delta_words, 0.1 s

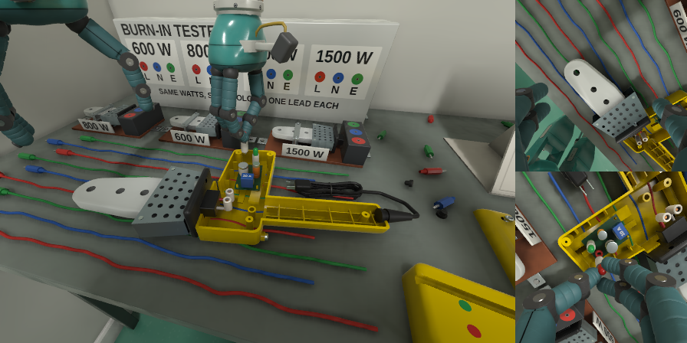R -25 155 291, -2 100 -10, -63 -9 -77, 0, tips 0 -8 145, 12 8 147, -12 2 144. L -204 99 230, 0 100 -1, 77 0 63, 110, tips 0 64 146, 12 -63 147, -12 -63 147. Base. Head 14 40. Camera 246, 0 64 77, 100 0 0

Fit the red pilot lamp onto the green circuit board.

R down 5 tipaway 0t500507497i500487494m500499499 L right 0 close 1t500500500i500499501m500500500 B500500500
